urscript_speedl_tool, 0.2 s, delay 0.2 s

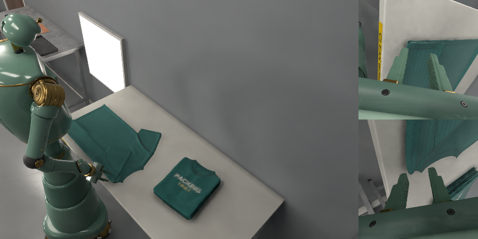R -352 1435 1015, 60 75 25, 35 -54 76, 33. L -785 1435 1465, 41 82 40, 59 -58 57, 33. Base. Camera 1496, 4 68 73, 100 -5 0

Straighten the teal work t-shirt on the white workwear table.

speedl(in_tool([-0.018, 0.091, -0.036, 0.41, 0.29, 0.08]), a=5) # right
rq_move(170) # right
speedl(in_tool([0.003, 0.065, -0.049, 0.39, 0.02, 0.00]), a=5) # left
rq_move(170) # left
set_base([0.000, 0.000, 0.00])
